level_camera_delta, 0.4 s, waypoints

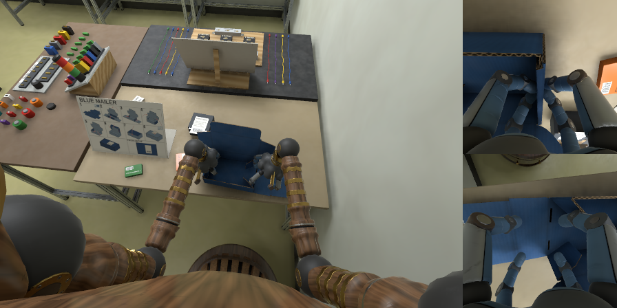R 154 967 432, -20 98 5, -52 -15 84, 98, tips 0 -59 179, 61 0 179, 0 59 179, -58 0 179. L -112 982 506, 10 96 27, -83 23 -51, 10, tips 0 18 172, 14 -2 165, 3 -12 171, -15 3 172. Base. Camera 1020, 0 87 50, 100 0 0

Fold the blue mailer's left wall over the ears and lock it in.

R489500503500500500530t500490500i518501499m500520499r490500500 L500502500500500500490t504497498i478504479m482516490r522479482 B500500500
